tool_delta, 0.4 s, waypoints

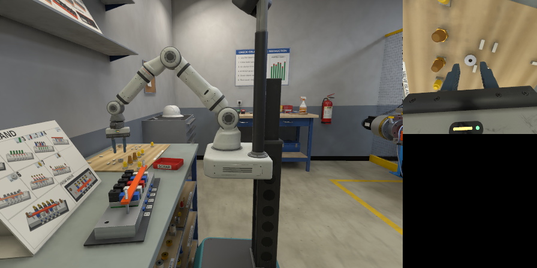R -432 274 1080, 0 100 0, -97 0 -24, 37. Base. Camera 347, 0 18 98, 100 2 0

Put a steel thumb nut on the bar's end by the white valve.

R498501554500500500501 B500500500
